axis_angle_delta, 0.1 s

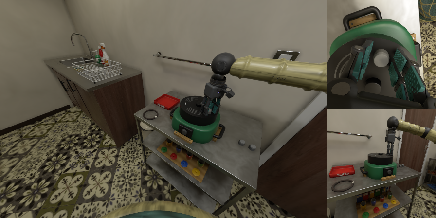R 629 -162 179, 0 0 -100, -45 89 0, 44. Camera 136 12 530, 79 11 -60, 14 -99 0

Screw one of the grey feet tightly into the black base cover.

position: 0.0 -0.1 0.0; rotation: 0.00 0.00 1.00 24.0
